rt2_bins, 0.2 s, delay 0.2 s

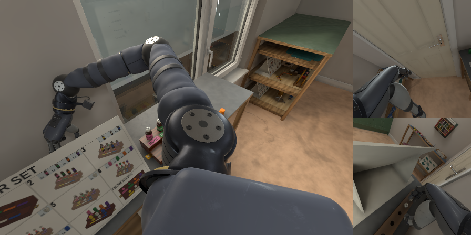R 510 -297 146, -1 0 -100, 21 98 0, 40, tips 15 19 124, 24 74 125, 6 74 125, -10 40 66, -22 39 59. L 440 320 475, 0 0 -100, -100 0 0, 96, tips 15 12 123, 21 -106 124, 4 -106 125, -13 -107 122, -28 -104 102. Base. Head -77 46. Camera 68 -78 624, 16 -68 -72, -97 -22 0

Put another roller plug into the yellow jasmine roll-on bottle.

0 137 138 104 128 128 129 149 128 128 128 128 128 128 128 128 128 128 128 128 128 128 128 128 128 128 128 128 128 0 128 128 128 128 128 128 128 128 128 128 128 128 128 128 128 128 128 128 128 128
